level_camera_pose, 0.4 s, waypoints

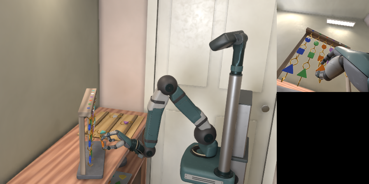R -148 688 1360, -92 23 -31, -30 -93 21, 15, tips 15 26 124, 15 68 125, 6 44 68. Base. Camera 798, 1 30 96, 100 -3 0
R463672590408523469470407521015t500500500i500500500m500500500 B500500500

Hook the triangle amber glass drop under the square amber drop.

R462672589408524468469407521001t500504499i500496499
